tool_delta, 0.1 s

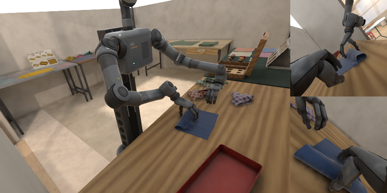R 212 556 735, 13 99 -9, 81 -16 -57, 80, tips 17 -3 123, 28 94 125, 6 94 125, -17 93 121. L 376 531 834, -31 85 -43, 49 53 69, 22, tips 17 -28 124, 25 -66 124, 6 -66 125, -14 -67 121. Base. Camera 1379, -5 47 88, 99 11 0

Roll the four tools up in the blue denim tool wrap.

R500501501500500500492t500505500i500498500m500495500r500495500 L500500500500500500501t500500500i500500501m500500500r500500500 B500500500
